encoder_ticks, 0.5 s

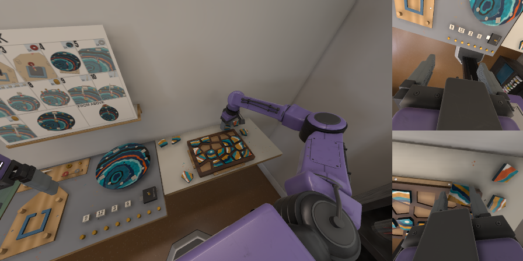R joints 98 67 70 82 -62 -84 28, 561 -446 66, 13 2 -99, 18 -98 1, 49. L joints 156 67 53 121 -13 -126 93, 373 275 312, 0 0 -100, 0 -100 0, 94. Torso joints 772. Base. Camera 123 -35 629, 62 -30 -72, -43 -90 0
3166,2809,2847,2984,1347,1090,2372,49,3823,2816,2653,3426,1896,616,3110,94,772,0,0,2048

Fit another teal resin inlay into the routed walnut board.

3180,2871,2826,3129,1308,1101,2384,39,3823,2816,2653,3427,1895,616,3110,94,772,0,0,2048
